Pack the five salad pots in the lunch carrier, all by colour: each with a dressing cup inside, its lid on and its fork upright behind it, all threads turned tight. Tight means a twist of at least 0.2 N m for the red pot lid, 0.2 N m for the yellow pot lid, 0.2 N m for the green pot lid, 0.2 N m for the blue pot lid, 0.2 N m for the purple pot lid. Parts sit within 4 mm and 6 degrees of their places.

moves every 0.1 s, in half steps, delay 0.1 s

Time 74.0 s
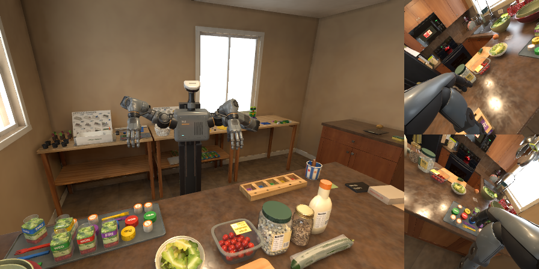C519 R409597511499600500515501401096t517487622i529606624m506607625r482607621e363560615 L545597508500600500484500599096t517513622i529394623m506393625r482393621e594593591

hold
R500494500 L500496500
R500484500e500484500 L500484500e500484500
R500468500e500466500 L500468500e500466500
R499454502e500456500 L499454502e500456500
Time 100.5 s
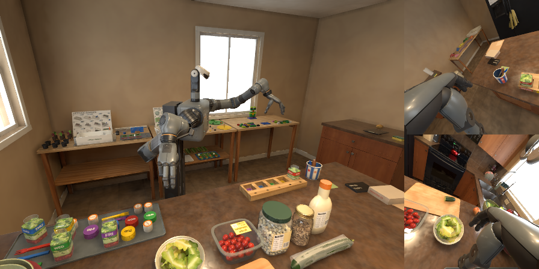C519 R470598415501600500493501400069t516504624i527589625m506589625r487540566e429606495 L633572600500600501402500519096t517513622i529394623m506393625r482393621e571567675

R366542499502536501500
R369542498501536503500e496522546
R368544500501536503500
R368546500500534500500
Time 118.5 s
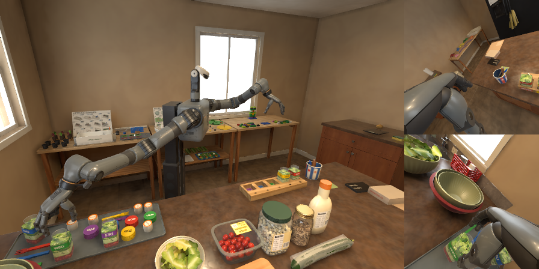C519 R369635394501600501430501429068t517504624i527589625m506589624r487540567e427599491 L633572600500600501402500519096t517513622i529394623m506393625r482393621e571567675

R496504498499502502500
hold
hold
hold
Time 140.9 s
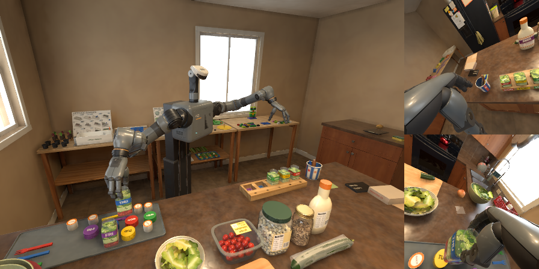C519 R430614416500600500498500400041t516515624i526572625m506572625r487542557e400609514 L638584589500600500419500559096t517513622i529394623m506393625r482393621e574572675

R642498502499466497500e511494457
R640500501501466498500
R641500504501464498500
R640500505501464498500
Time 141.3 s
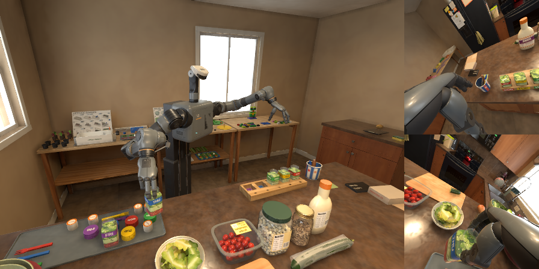C519 R456614417500600501520501402041t516515624i526572625m506572625r487542557e402608506 L638584589500600500419500559096t517513622i529394623m506393625r482393621e574572675

R640500512501464498500
R640498518499466497500
R639498529499466497500
R636500536499466497500
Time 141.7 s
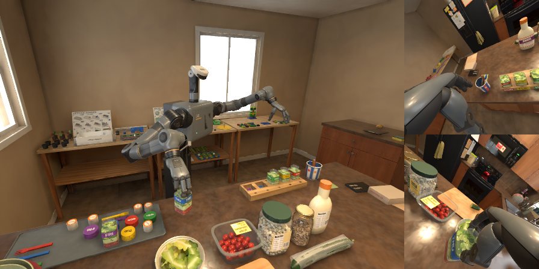C519 R486615421501600501545501410041t516515624i526572625m506572625r487542557e409606493 L638584589500600500419500559096t517513622i529394623m506393625r482393621e574572675

R633500545499466497500e539476442
R630498553501466498500
R625498564501466498500
R622500571501466498500
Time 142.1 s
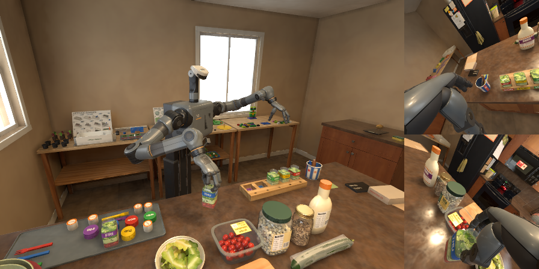C519 R514615431500600502566501425041t516515624i526572625m506572625r487542557e417601480 L638584589500600500419500559096t517513622i529394623m506393625r482393621e574572675

R616500580499468497500
R613498587499470497500
R607500593501470498500
R603504596501472498500
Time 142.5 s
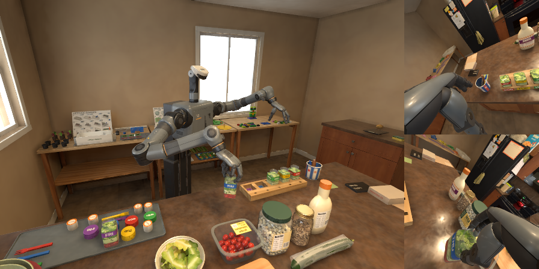C519 R538616449500600501581501442041t516515624i526572625m506572625r487542557e431597470 L638584589500600500419500559096t517513622i529394623m506393625r482393621e574572675

R600512599501474498500
R599518601502474496500
R599524601502474496500
R599526601501474498500
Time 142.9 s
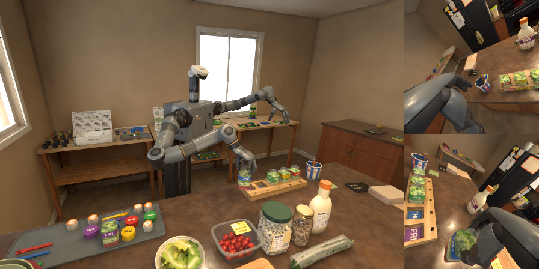C519 R561620473500600502592501461041t516515624i526572625m506572625r487542557e455602465 L638584589500600500419500559096t517513622i529394623m506393625r482393621e574572675

R599528601501476498500
R599528601501478498500
R596528598501478498500
R590528593501478498500
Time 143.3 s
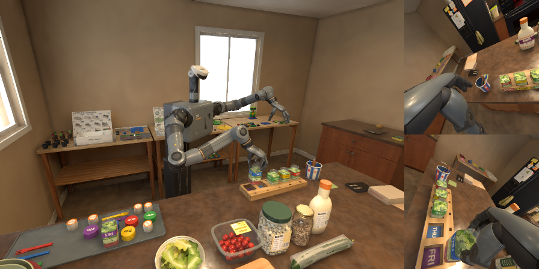C519 R579625492500600502597501475041t516515624i526572625m506572625r487542557e472606467 L638584589500600500419500559096t517513622i529394623m506393625r482393621e574572675

R569534574501484498500
R547536549501490498500
R522524524501494498500
hold
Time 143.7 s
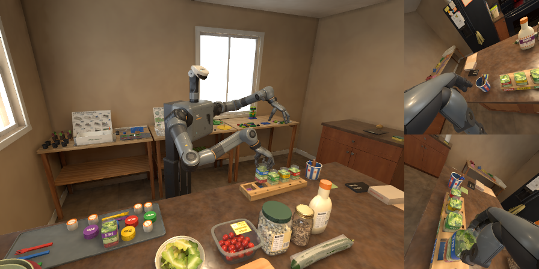C519 R592633506499600502599501485041t516515624i526572625m506572625r487542557e488609474 L638584589500600500419500559096t517513622i529394623m506393625r482393621e574572675

R500498500
hold
hold
hold
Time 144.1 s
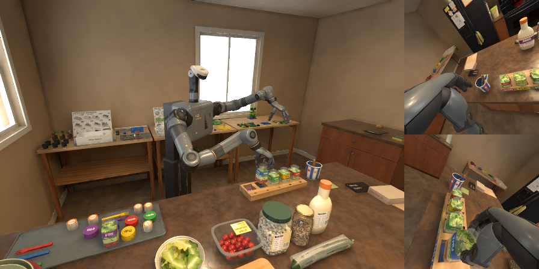C519 R592633506500600502599500486041t516515624i526572625m506572625r487542557e488609474 L638584589500600500419500559096t517513622i529394623m506393625r482393621e574572675

R499498502
R499498502t502517498r500501499
R499498502
hold
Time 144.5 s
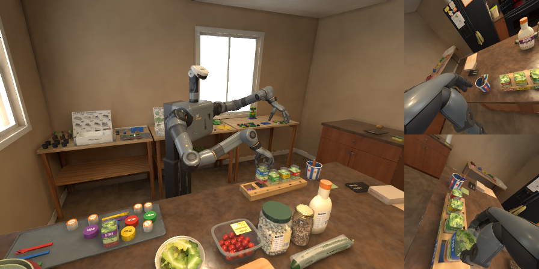C519 R592633506500600502599500486041t517514624i526572625m506572625r486542557e488609474 L638584589500600500419500559096t517513622i529394623m506393625r482393621e574572675

hold
R504514506498500504500
R507526509496500505500
R505528509
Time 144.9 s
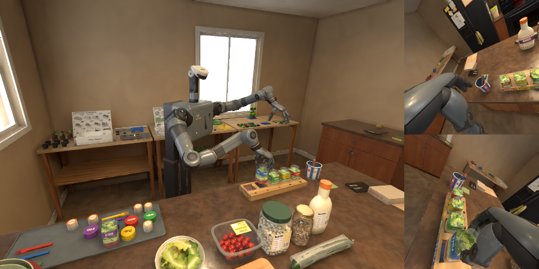C519 R593635507498600501599502486041t517514624i526572625m506572625r486543556e489609474 L638584589500600500419500559096t517513622i529394623m506393625r482393621e574572675

R503520503499500502500
R500524500
R500526500
R499528502
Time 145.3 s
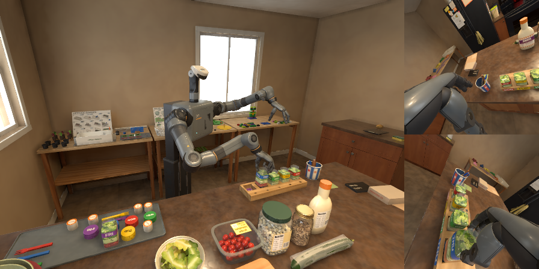C519 R594641508497600501599503486041t517514624i526572625m506572625r486543556e489611476 L638584589500600500419500559096t517513622i529394623m506393625r482393621e574572675

R498528499
R498526499
R498520499
R497510501
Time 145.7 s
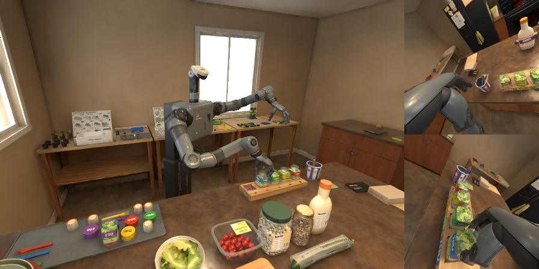C519 R594647508497600501599503486041t517514624i526572625m506572625r486543556e488613477 L638584589500600500419500559096t517513622i529394623m506393625r482393621e574572675

hold
hold
hold
Rt501509499i500495499m500496499
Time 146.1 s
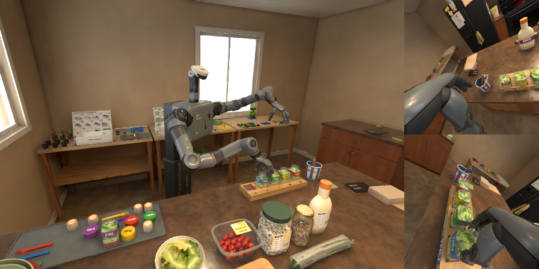C519 R593647508497600501599503486041t517514624i526572625m506572625r486543556e488613477 L638584589500600500419500559096t517513622i529394623m506393625r482393621e574572675

Rt500501500i500499500m500499500
R498492499t500499500i500501500m500501500
R498484499t500499500i500502500m500502500
R493460495t500498500i500502500m500503500
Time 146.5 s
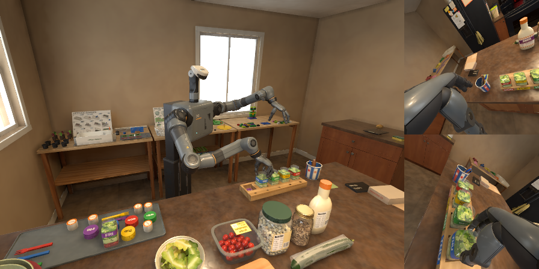C519 R593646508497600501599503486044t517512624i526574625m506573625r486543556e488613477 L638584589500600500419500559096t517513622i529394623m506393625r482393621e574572675

R482442486500504500500t500497500i500503500m500503500
R458452466500508500500t500493500i501509500m500510500r500499504
R431472446500512500500t500490500i501514500m500514500r500497506e435490469
R408488428500516500500t500494500i501511500r500498507e403490467
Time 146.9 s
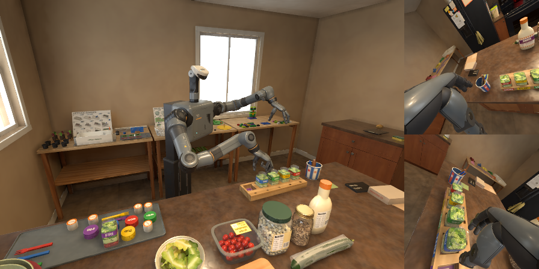C519 R587637503498600501598502482056t517508624i527580625m506580625r487542558e485611474 L638584589500600500419500559096t517513622i529394623m506393625r482393621e574572675

R394496416500518500500t500498500r500499506
R389500412500520500500r500500504
R391500412500522500500r500500503
R393498413500522500500
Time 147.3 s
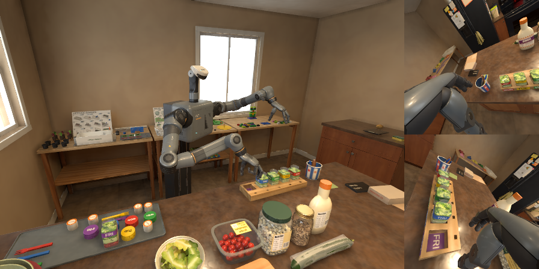C519 R562636482499600501594501466068t517504624i527589625m506589625r487540566e455607468 L638584589500600500419500559096t517513622i529394623m506393625r482393621e574572674

R393500413499524502500
R389500412499528502500
R389500412500530500500
R391500412500532500500
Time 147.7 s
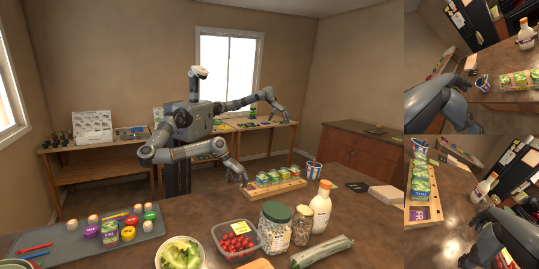C519 R540635463499600501586501449068t517504624i527589625m506589625r487540566e429597471 L638584589500600500419500559096t517513622i529394623m506393625r482393621e574572675

R390500414499534502500
R389500418499536502500
R385500421500540500500
R379500425500542500500
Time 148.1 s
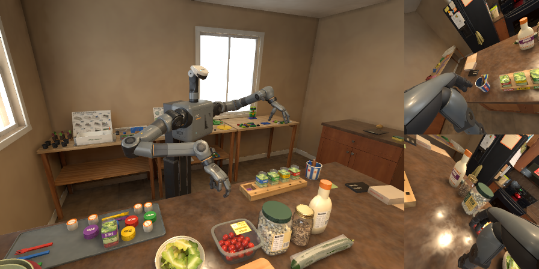C519 R516635446500600502570501428068t517504624i527589625m506589625r487540566e410592482 L638584589500600500419500559096t517513622i529394623m506393625r482393621e574572675

R374500433499542502500
R369502444499542502500
R366502452499542502500
R364502457499542502500
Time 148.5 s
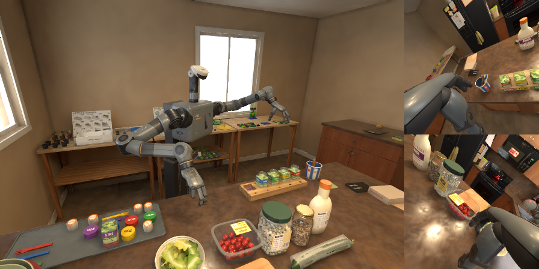C519 R493634434500600501548501413068t517504624i527589625m506589625r487540566e401594494 L638584589500600500419500559096t517513622i529394623m506393625r482393621e574572675

R362502461499540502500e467506575
R364502464500540500500e474504569
R363502466500540500500e481504562
R363502466500540500500e499530556
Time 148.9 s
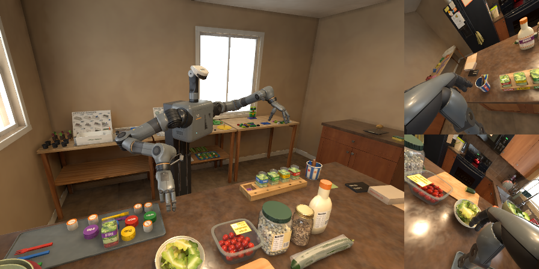C519 R464634425501600501521500402068t517504624i527589625m506589625r487540566e394596510 L638584589500600500419500559096t517513622i529394623m506393625r482393621e574572675

R363502466499538502500e507538546
R365504466501536503500e504522532
R365504466502534501500e498504521
R369504466500534500500e497498512
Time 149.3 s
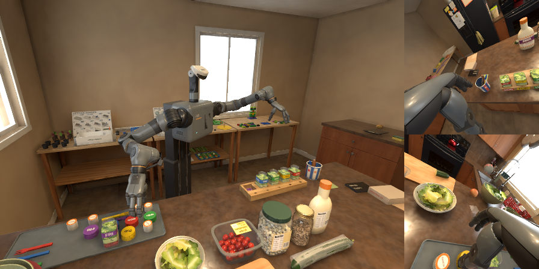C519 R432634416501600501491501400068t517504624i527589625m506589625r487540566e393601521 L638584589500600500419500559096t517513622i529394623m506393625r482393621e574572675

R375504468499532502500
R398510474499526502500
R428518481500518500500
R463514489500510500500
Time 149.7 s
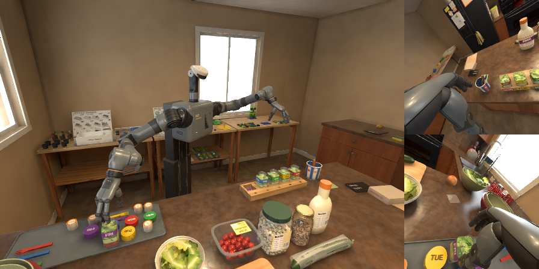C519 R411635411501600500473501404068t517504624i527589625m506589625r487540566e393600521 L638584589500600500419500559096t517513622i529394623m506393625r482393621e574572675

R488506497
hold
hold
R498518499499500502500t500503500i500496500m500495500
